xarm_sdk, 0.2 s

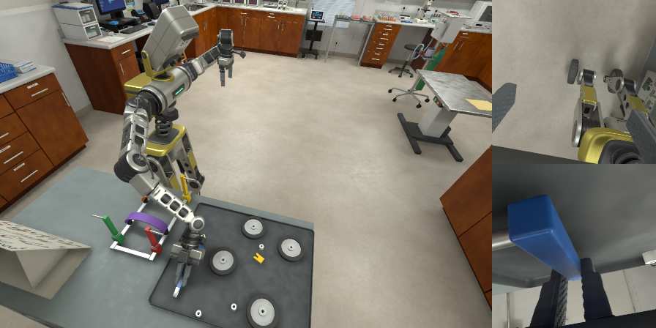R 400 -661 28, 1 -76 -64, 100 2 0, 15. L 268 241 388, 0 0 -100, 0 -100 0, 110. Base. Camera 665 -913 883, -16 72 -67, 96 26 5
right.set_servo_cartesian([400.3, -661.1, 27.8, -179.8, 49.9, 91.1])
right.set_gripper_position(114)
left.set_servo_cartesian([268.2, 240.8, 387.6, 179.9, 0.0, 0.1])
left.set_gripper_position(850)
base.move(0.0, 0.0, 0.0)

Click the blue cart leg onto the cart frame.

right.set_servo_cartesian([399.9, -661.5, 60.8, -179.8, 49.9, 91.0])
right.set_gripper_position(0)
left.set_servo_cartesian([267.9, 241.0, 387.7, 179.9, 0.0, 0.1])
base.move(0.1, 0.0, 0.0)
